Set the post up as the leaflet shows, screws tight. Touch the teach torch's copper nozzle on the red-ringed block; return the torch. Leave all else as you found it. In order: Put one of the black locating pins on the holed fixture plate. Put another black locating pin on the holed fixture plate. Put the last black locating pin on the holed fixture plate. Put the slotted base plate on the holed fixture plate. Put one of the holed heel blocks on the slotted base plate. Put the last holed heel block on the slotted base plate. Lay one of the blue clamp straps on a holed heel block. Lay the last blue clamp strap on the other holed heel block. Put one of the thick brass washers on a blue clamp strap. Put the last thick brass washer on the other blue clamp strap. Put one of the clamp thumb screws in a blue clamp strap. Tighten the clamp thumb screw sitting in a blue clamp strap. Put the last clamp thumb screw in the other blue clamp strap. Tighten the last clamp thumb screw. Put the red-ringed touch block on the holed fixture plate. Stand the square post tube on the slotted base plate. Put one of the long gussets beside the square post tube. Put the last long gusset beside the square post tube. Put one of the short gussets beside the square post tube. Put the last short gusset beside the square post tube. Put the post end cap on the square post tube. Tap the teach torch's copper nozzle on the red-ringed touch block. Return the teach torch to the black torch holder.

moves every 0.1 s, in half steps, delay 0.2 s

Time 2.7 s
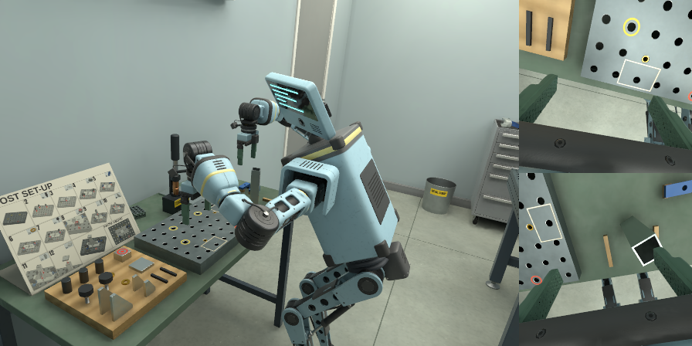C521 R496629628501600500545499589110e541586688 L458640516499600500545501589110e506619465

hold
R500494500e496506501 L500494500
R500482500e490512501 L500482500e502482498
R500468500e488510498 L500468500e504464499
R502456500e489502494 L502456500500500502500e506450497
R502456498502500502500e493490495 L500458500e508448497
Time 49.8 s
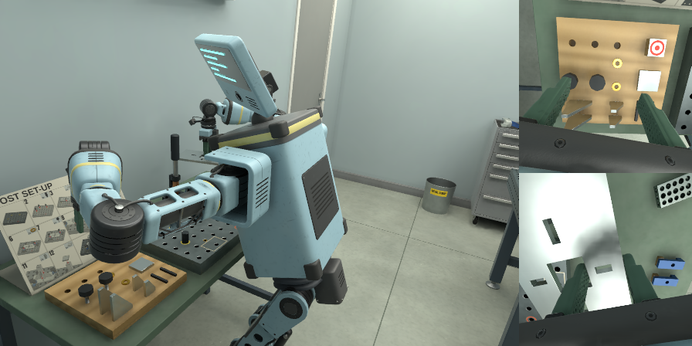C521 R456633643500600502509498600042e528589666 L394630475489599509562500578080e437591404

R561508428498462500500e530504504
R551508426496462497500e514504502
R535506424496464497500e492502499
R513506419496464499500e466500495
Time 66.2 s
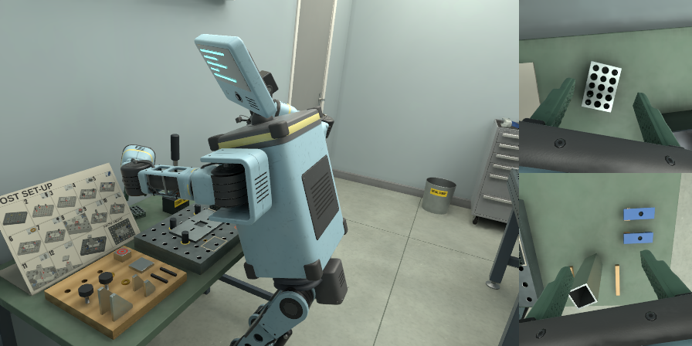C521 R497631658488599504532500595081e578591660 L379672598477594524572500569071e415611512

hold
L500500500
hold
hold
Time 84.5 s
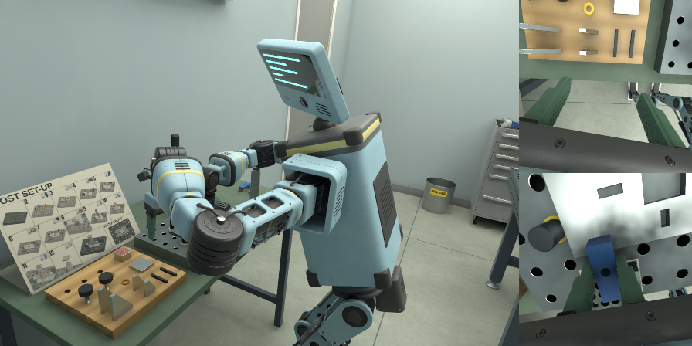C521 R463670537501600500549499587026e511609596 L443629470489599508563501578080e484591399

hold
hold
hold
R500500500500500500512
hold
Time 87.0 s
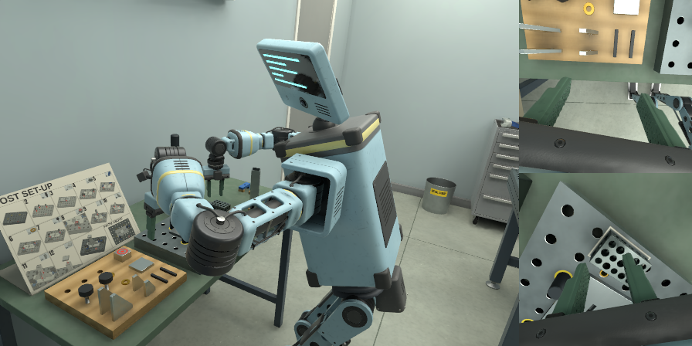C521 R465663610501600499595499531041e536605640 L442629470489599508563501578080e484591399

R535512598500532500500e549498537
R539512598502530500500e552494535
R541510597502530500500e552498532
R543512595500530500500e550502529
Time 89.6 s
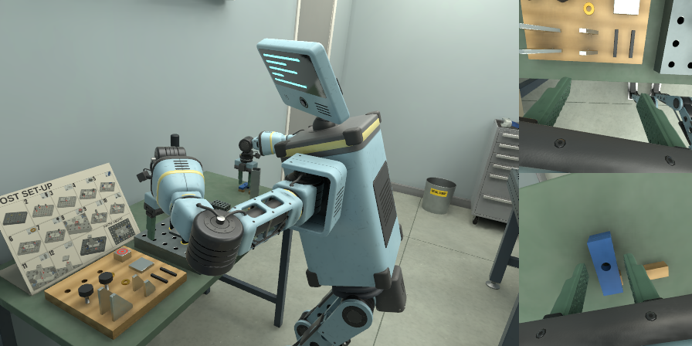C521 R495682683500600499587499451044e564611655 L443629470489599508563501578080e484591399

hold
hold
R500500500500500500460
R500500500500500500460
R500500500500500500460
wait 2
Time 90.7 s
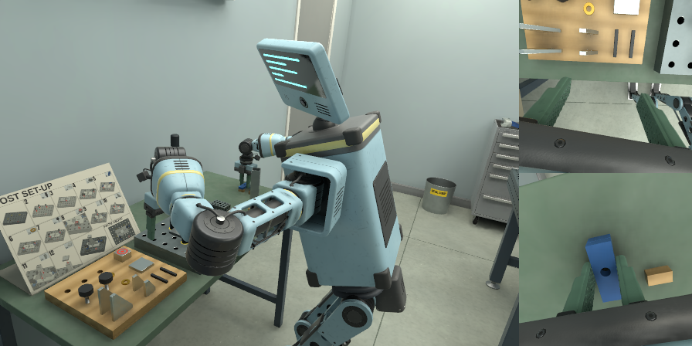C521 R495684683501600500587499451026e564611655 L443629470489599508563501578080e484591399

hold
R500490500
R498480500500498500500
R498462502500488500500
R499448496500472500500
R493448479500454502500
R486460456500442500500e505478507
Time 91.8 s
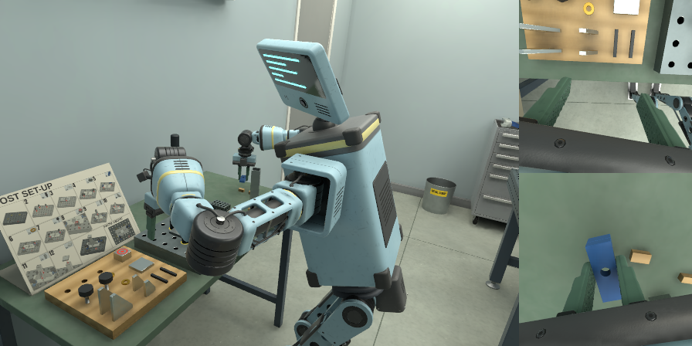C521 R491670671500600500600500506026e566605657 L442629470489599508563501578080e484591399

R476484426500436500500
R476484426498436498500
R474484424498436500500e471492492
R474486426500436500500e471490490
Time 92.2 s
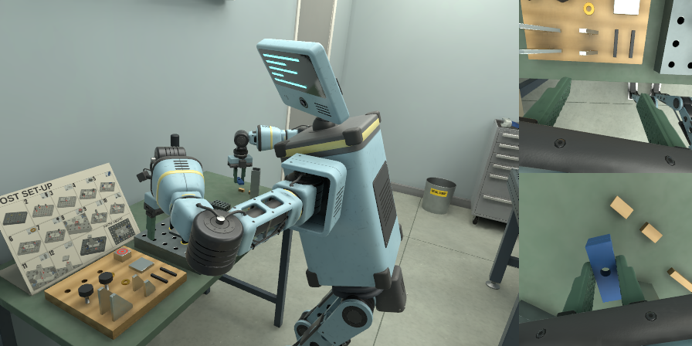C521 R486667657500600500588500548026e562605656 L443629470489599508563501578080e484591399

R476486426500438500500e469494488
R476484426500436500500e467492487
R476486426500436500500
R474486426500438500500
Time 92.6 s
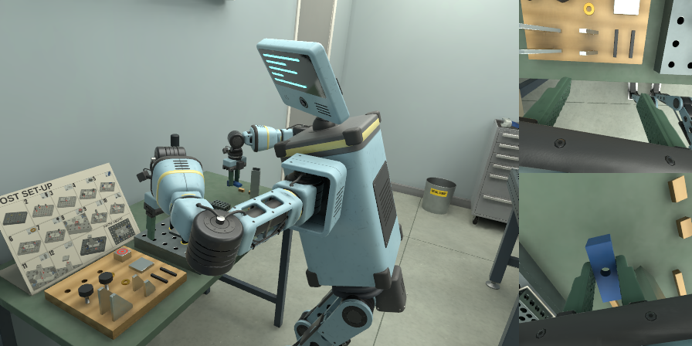C521 R481664641501600499555500583026e555603653 L443629470489599508563501578080e484591399

R474484426500438500500
R476484426500436500500
R476486426500436500500
R476486426500436500500
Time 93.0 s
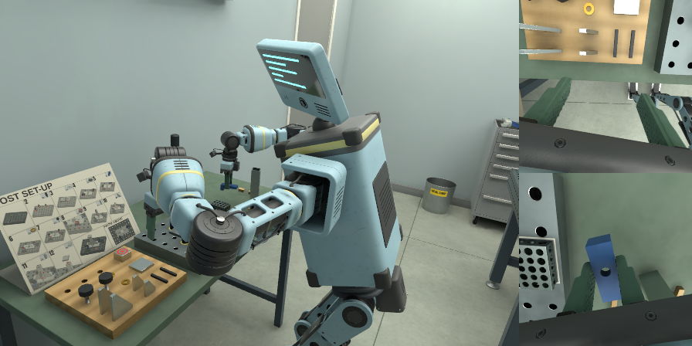C521 R476661624501600500509500600026e547602649 L442629470489599508563501578080e484591399

R474486426500436500500e456488470
R474486426500436502500e456488468
R476488428500436502500e458492466
R479494432500436500500e461496464
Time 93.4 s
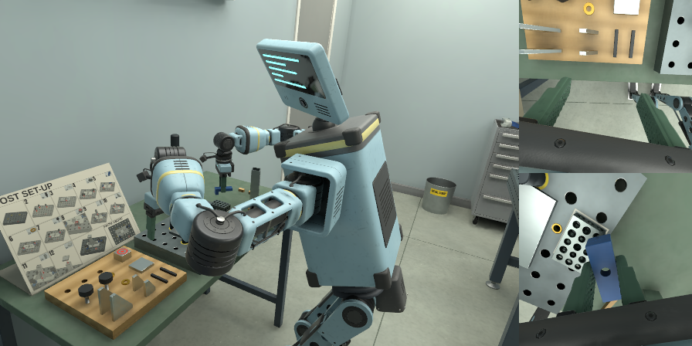C521 R470658608501600500460501592026e537601642 L443629470489599508563501578080e484591399

R483512447500438500500e468504469
R487530462500440500500
R493548479500456500500
R497552494500476502500
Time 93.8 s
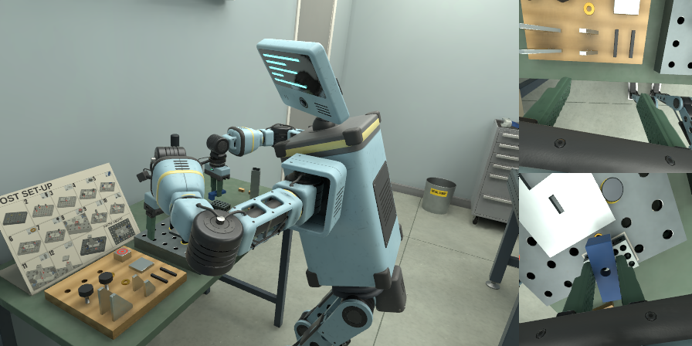C521 R466659595501600500422501563026e530602635 L442629469489599508563501578080e484591399

R502534500
R502510500500498500500
hold
R500498500
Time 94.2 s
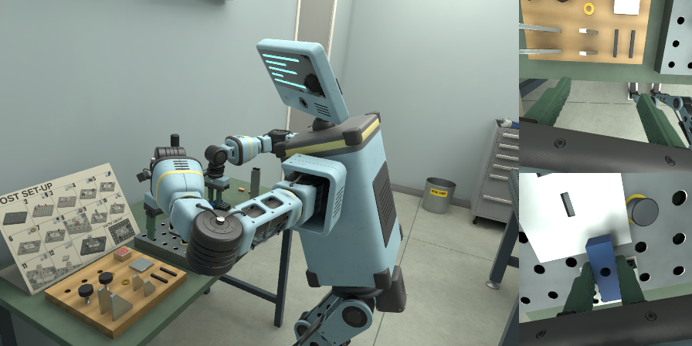C521 R465668593500600500413500549026e530606634 L443629470489599508563501578080e484591399

hold
R500502500
R502506500
R502510500
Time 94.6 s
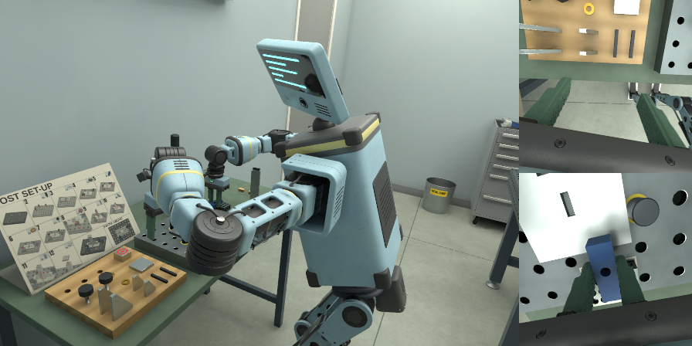C521 R465668593501600500413501549026e530606634 L443629470489599508563501578080e484591399

R500510500
R500508500
R500498500
hold
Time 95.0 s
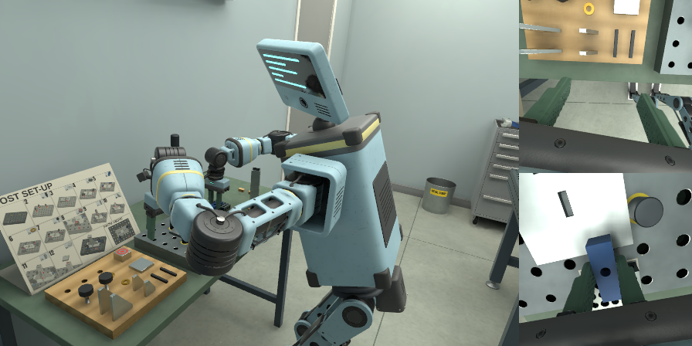C521 R466670593501600500413501549026e530607634 L443629469489599508563501578080e484591399

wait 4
R500498500500500500512
R500500500
hold
hold
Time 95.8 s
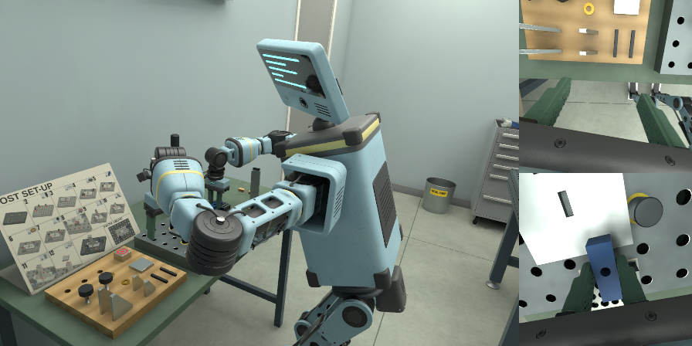C521 R466670593501600500413501549038e530607634 L443629470489599508563501578080e484591399

L500500500500500500494
R506486501 L487510504500510500500
R516464504500504500505 L466526509498526498484
R537450513500516500500 L445544515497540495500
R561448523498526500506 L429556518495552495489
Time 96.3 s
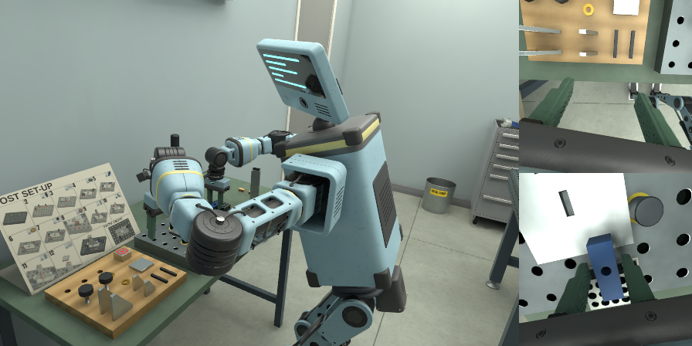C521 R467666593501600500413501550041e531605635 L439632470490599509570500572062e482592401

R579454529496532501500 L423562519494558497500
R588464533496536501504 L421562519494560499492
R592470533498538502500e581484554 L423566517492562499500
R593472531498538502505e584482548 L429574516492564499500
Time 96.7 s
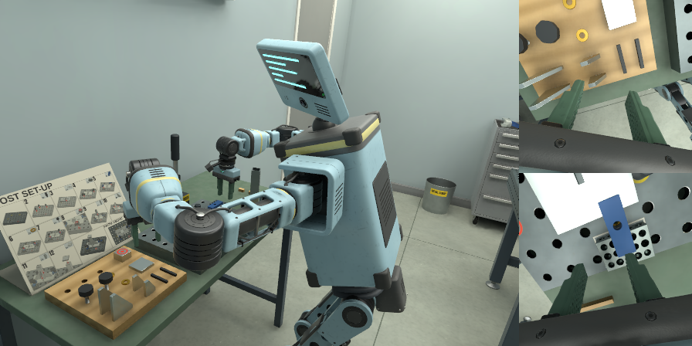C521 R483656599499600498427500568051e544602647 L423645474497600507593500537042e472596410

R590472533498536502500 L446584511492564501500
R590472535498536502504 L469594506494560501500
R589470541498538502500 L486588502495548503500e489522521
R584470546498538502504 L494574499495530503497
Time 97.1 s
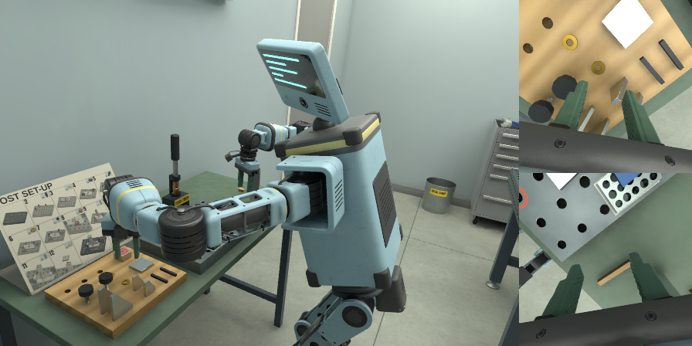C521 R503650607496600498449500586060e564598657 L411663476501600502600499490042e464602421

R579470555498540502500 L498548500498514502500
R572470565498540502505 L502522500
R565472572500538502500
R560472577500536502504
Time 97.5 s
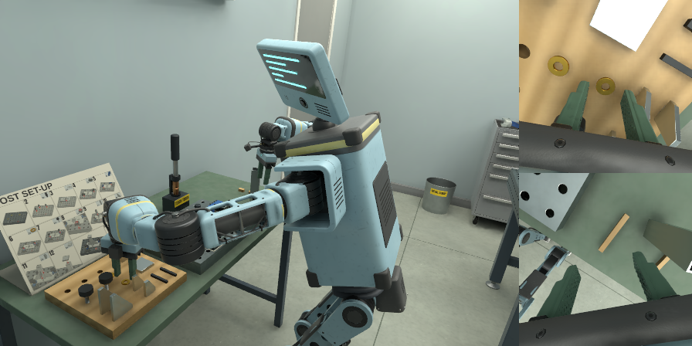C521 R520643619493600498477500597069e588595662 L410674476500600500597500476039e463605423

R558472579500536502500
R558472579499536504505
R558470579501536504500
R558470577502536502500
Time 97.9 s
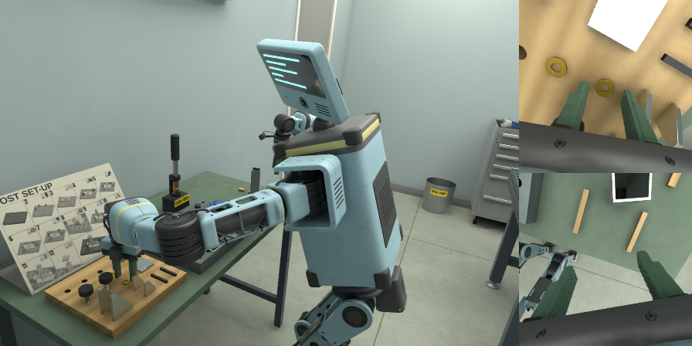C521 R531638634490600500501500600078e611593660 L410674476500600500597500476039e463605423

R551474570502534502500
R542480558502528502500
R527488536500518500500
R510496514500506500503
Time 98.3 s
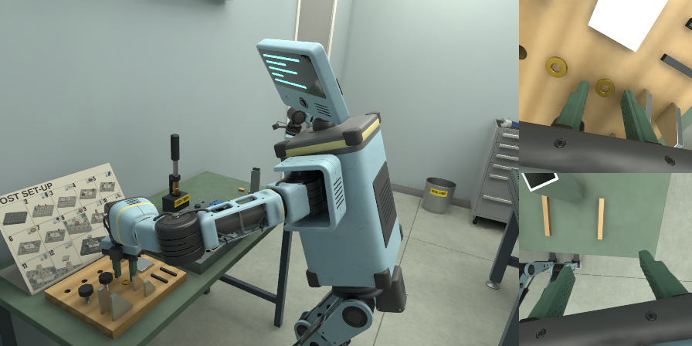C521 R544631651488599504529500596078e626591654 L410674476500600500597500476039e463605423

L498500500
hold
R500500500
hold
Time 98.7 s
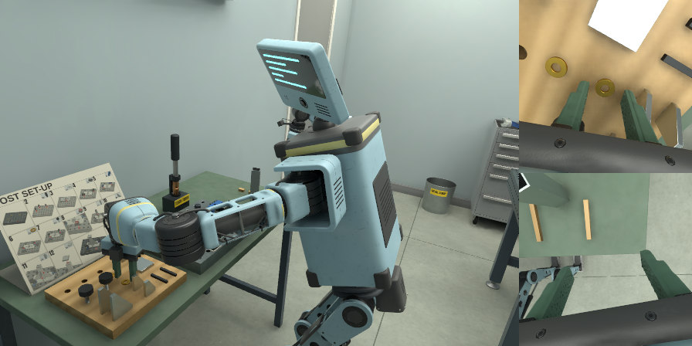C521 R545630653488599504532500595081e627591654 L410674476500600500597500476039e463605423

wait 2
L500504500
L500510500
L500512498
L500510498
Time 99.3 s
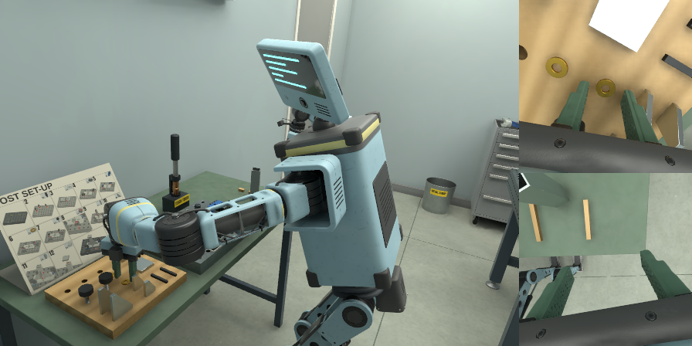C521 R545630653488599504532500595081e627591654 L410675476500600500597500476039e463605423

L500508498
L500510500
L500510500
L500510500502500500500
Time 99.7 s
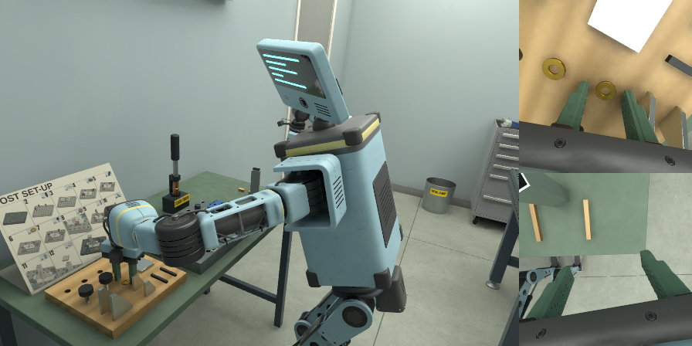C521 R545630653488599504532500595081e627591654 L410677476500600500597500476039e463606424

L500510500
L500500500500500500500
hold
hold
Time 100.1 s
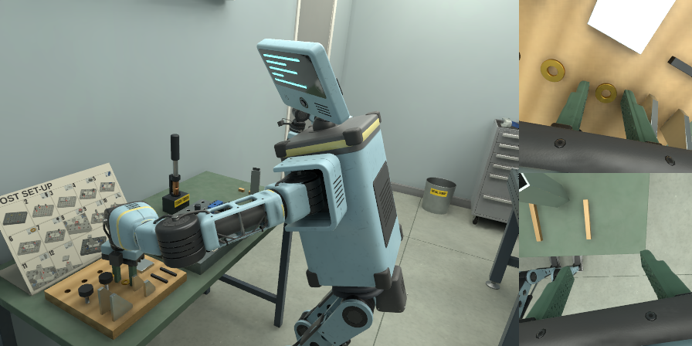C521 R545631653488599504532500595081e627591654 L410678476500600500597500477039e463606424

hold
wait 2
L502500502500500500461
hold
hold
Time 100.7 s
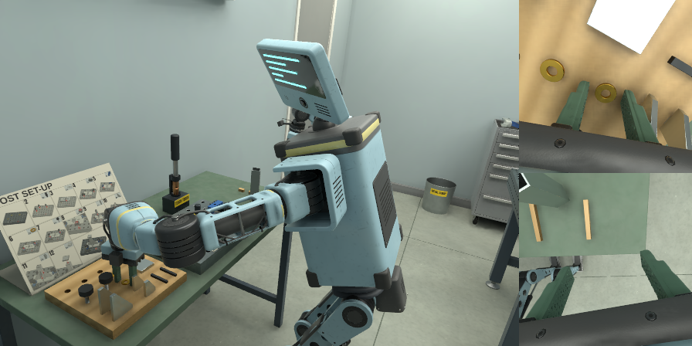C521 R545630653488599504532500595081e627591654 L410678476500600500597500476030e463606424

hold
hold
hold
L500490500
L502478502
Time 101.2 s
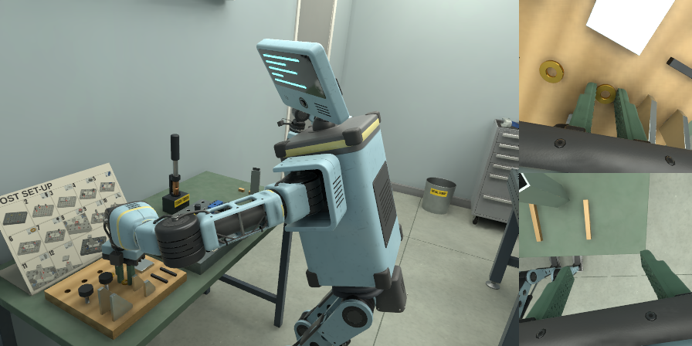C521 R545630653488599504532500595081e627591654 L410678476500600500597500476023e463606424

L502460502
L505446507
L513432526500502500500
L523428550500504500500
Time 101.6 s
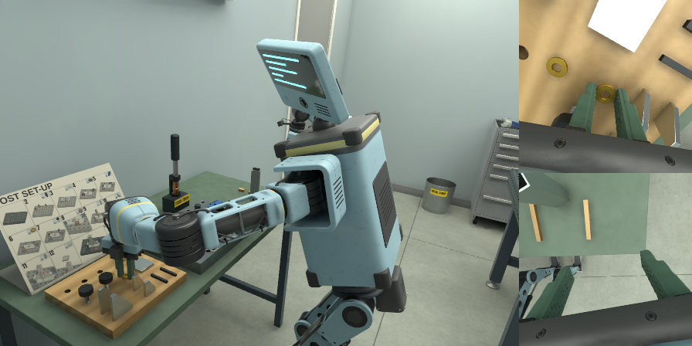C521 R545630653488599504532500595081e627591654 L411668478499600500597501477023e464604422

L534450571500504500500
L540476586500506500500e478494541
L544494593500506500500e475498551
L546498593500506500500
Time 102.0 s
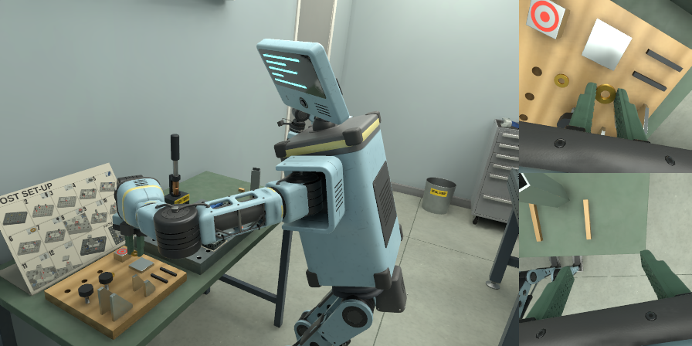C521 R545630653488599504532500595081e627591654 L417659492499600500596501473023e460601428

L546500593500506498500
L543498595500506498500
L545500595500506500500
L545500595500506500500e482502574
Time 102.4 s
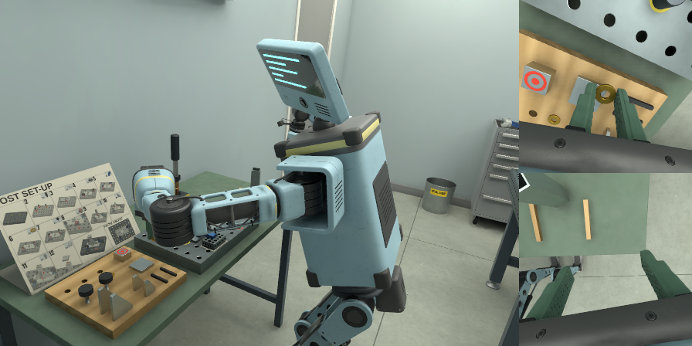C521 R545630653488599504532500595081e627591654 L427659513500600500595500469023e455603441

L545500595500506500500e485500579
L546500593500506500500e491502581
L546498593502506500500e497504582
L545500595502506500500e500504587
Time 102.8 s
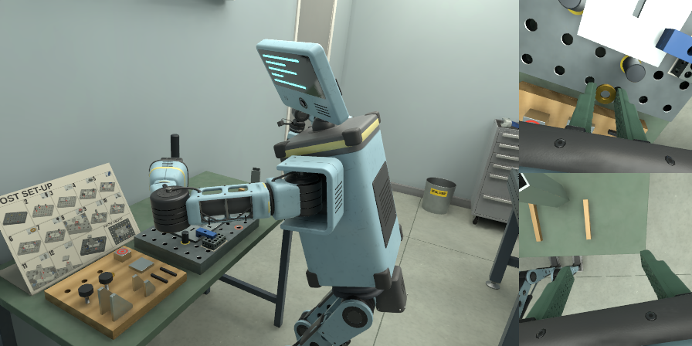C521 R545630653488599504532500595081e627591654 L437659534500600499594500465023e451603459

L546502593500506500500e504504589
L546500593500506500500e510502590
L545498595502506500500e516500591
L545498595502506500500
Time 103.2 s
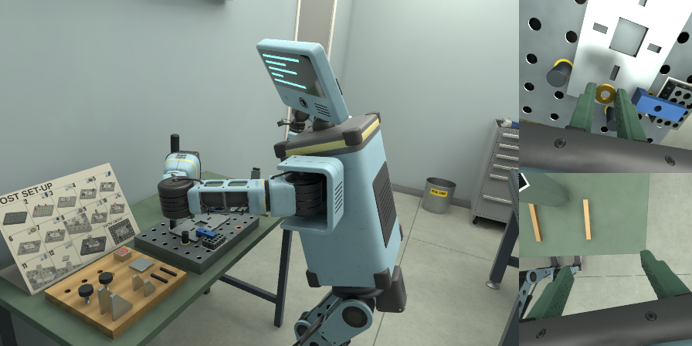C521 R545630653488599504532500595081e627591654 L447659558500600500592500460023e452604479

L546502593500508500500
L544500593500508502500
L546504593502506502500
L542508589502504500500
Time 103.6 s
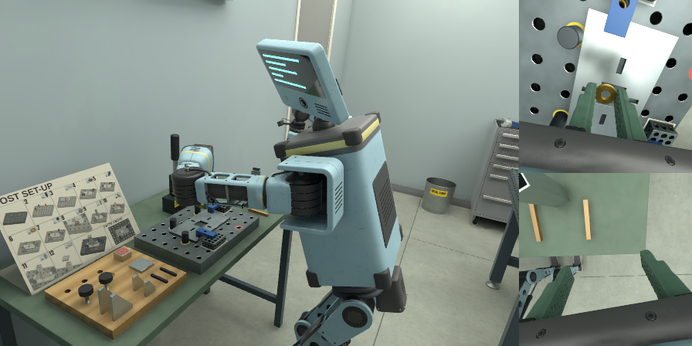C521 R545630653488599504532500595081e627591654 L456659576500600499589500455023e458604500

L535520569500504500500
L522528547e534504547
L509520523502502500500
L503506506
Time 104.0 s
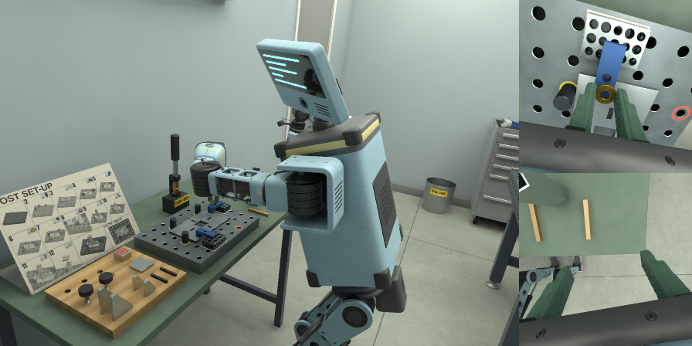C521 R545631653488599504532500595081e627591654 L463663592499600499588500453023e468605515

hold
hold
hold
L500504500
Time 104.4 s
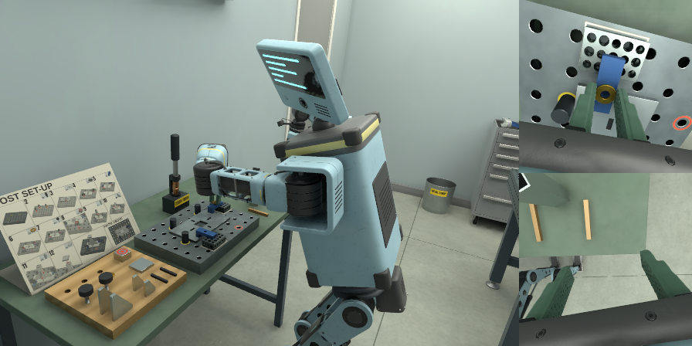C521 R545630653488599504532500595081e627591654 L464664593500600500588500452023e468606516

L498508498
L500510498
L500510498
L500512500
L500500500
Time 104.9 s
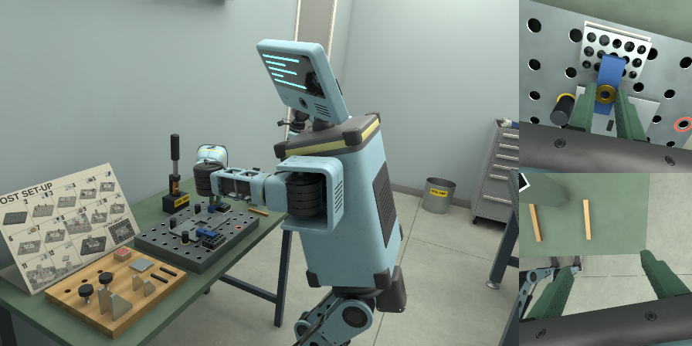C521 R545630653488599504532500595081e627591654 L464665592500600500588500452023e468606516

hold
hold
hold
hold
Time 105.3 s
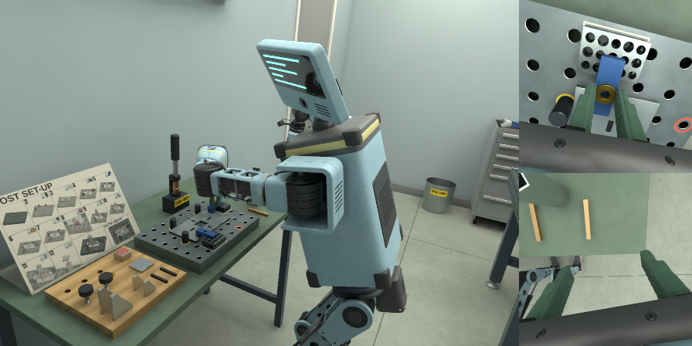C521 R545631653488599504532500595081e627591654 L464665592500600500588500452023e468607516

hold
L500500500500500500512
hold
hold
hold
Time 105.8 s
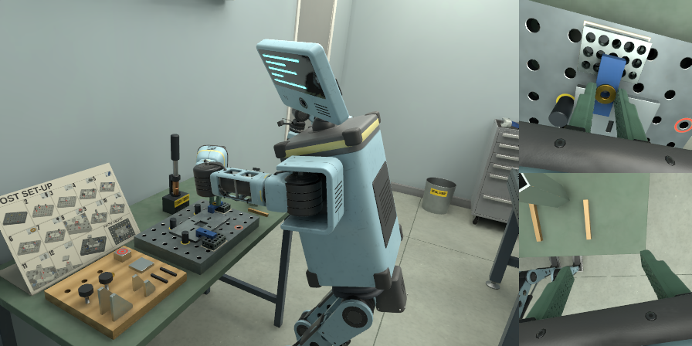C521 R545630653488599504532500595081e627591654 L464665592500600500588500452035e468607516

L498496500
L495476493498498500500
L490454484498494500500
L473452460500484500500
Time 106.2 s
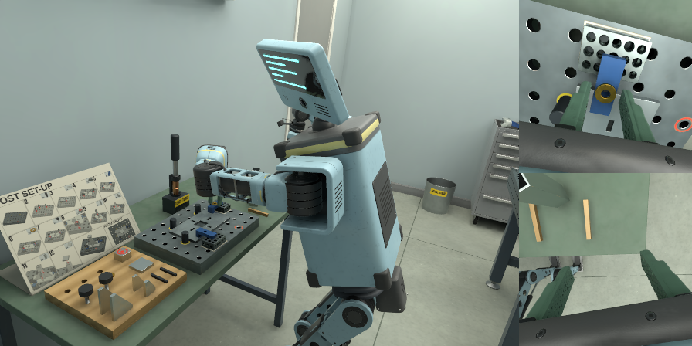C521 R545630653488599504532500595081e627591654 L463662591500600499589500454035e468606515

L457466433500472500500
L447488418500466500500
L445502416500466500500e459500418
L445512416500464500500e465502416
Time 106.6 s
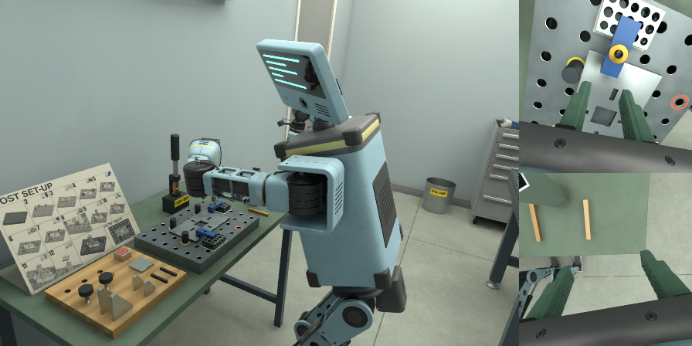C521 R545630653488599504532500595081e627591654 L455656579499600500595501470035e459603502

L445512416500464500500e471506417
L445512416500466500500e477506420
L445512416498464500500
L445512416498464498500
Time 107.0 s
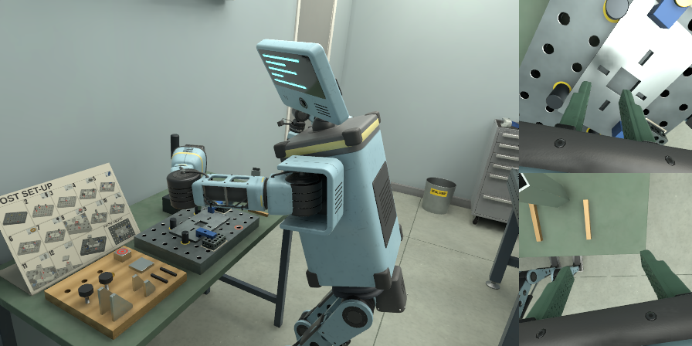C521 R545630653488599504532500595081e627591654 L443658560499600500600501497035e453604484

L445512416500466500503
L445512416500464500500
L445512416500464500500
L445510416500466500500e501496434
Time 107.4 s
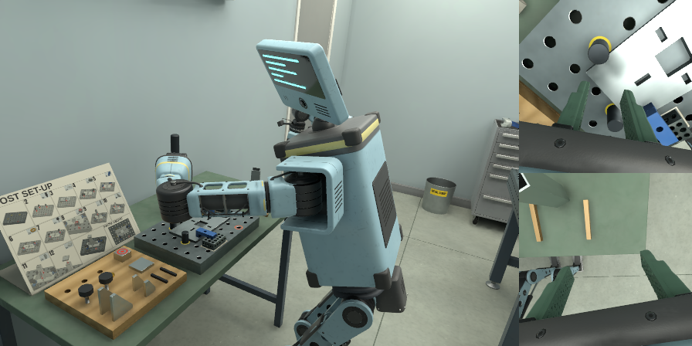C521 R545630653488599504532500595081e627591654 L430661538500600500596501528038e451606467

L445512416500466500500
L445512416500464500500
L445512416500464500500
L445512416500466500500
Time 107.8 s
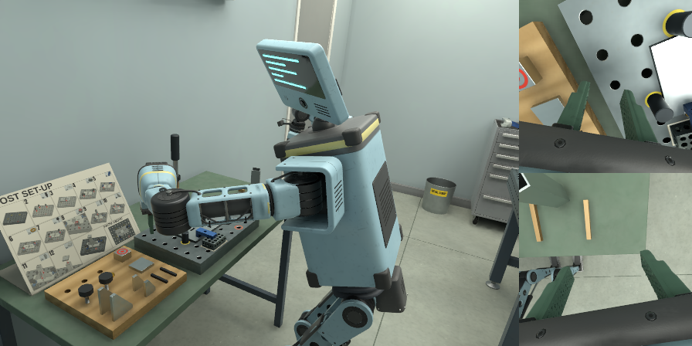C521 R545630653488599504532500595081e627591654 L418663519500600500585500552038e452606453

L445512416498466500500
L445510416498464500500e509494463
L445512416500464500500e509494465
L445516416500466502500e508498471
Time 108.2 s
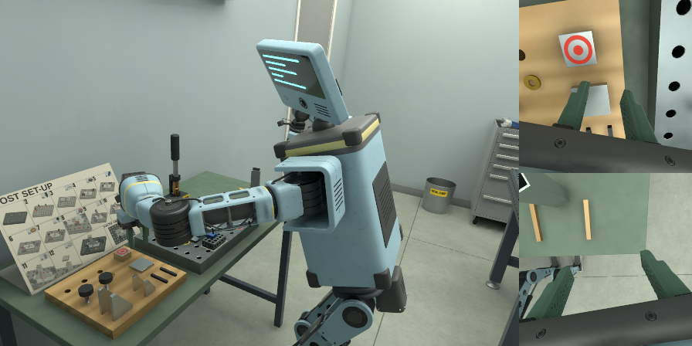C521 R545630653488599504532500595081e627591654 L408666503500600499570500571038e455606443

L449522420500466502503
L458528438500474500500
L473534460500484500500
L488522482500492502500
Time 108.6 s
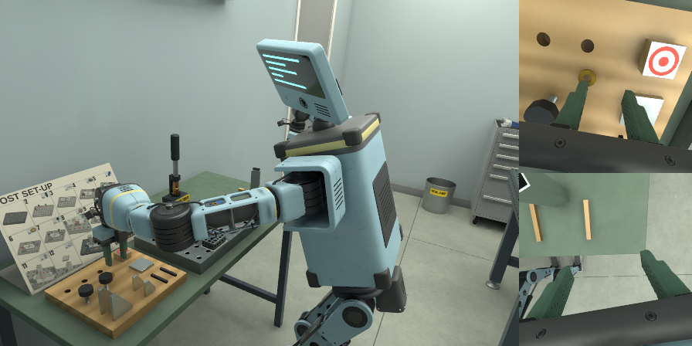C521 R545630653488599504532500595081e627591654 L397671485500600500550500587041e456607438

L497506495
hold
L500500500
L500502500
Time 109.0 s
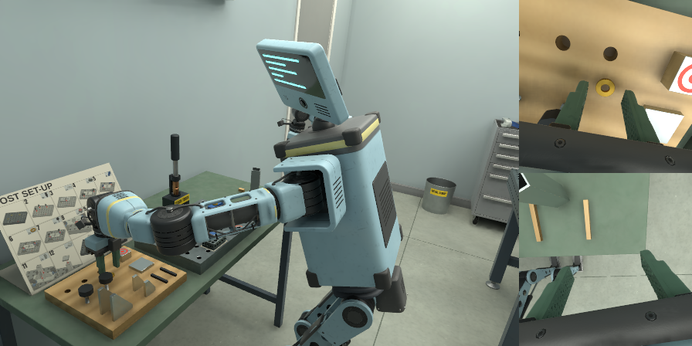C521 R545630653488599504532500595081e627591654 L396673483499600500548501588041e457608438

L500506500
L502510498
L502510498500498498500
L502510498
L502512500
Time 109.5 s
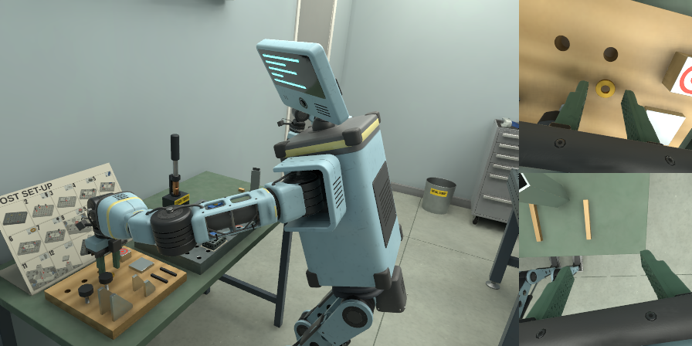C521 R545630653488599504532500595081e627591654 L396675483500600500548500588041e457609438

L500512500
L500510500
L500510500
L500512500
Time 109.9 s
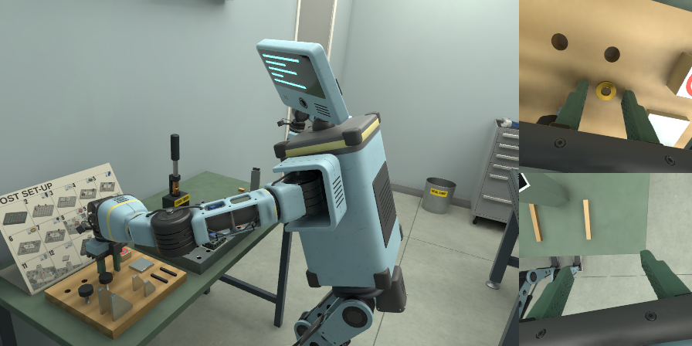C521 R545630653488599504532500595081e627591654 L396677483500600500547500588041e457610438

L500510500
L500500500
hold
hold
